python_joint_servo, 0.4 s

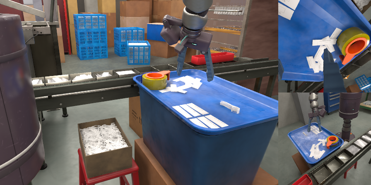R joints 39 22 5 18 40 13 -78, 609 -344 817, 44 19 -88, -5 98 19, 104. Torso joints 223. Camera -233 -494 1056, 86 34 -37, 37 -93 1
arm.servo_j([0.674, 0.391, 0.083, 0.308, 0.691, 0.226, -1.369])
arm.gripper.move(0.104)
torso.move(0.223)

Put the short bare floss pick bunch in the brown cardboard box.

arm.servo_j([0.767, 0.396, 0.057, 0.301, 0.582, 0.178, -1.086])
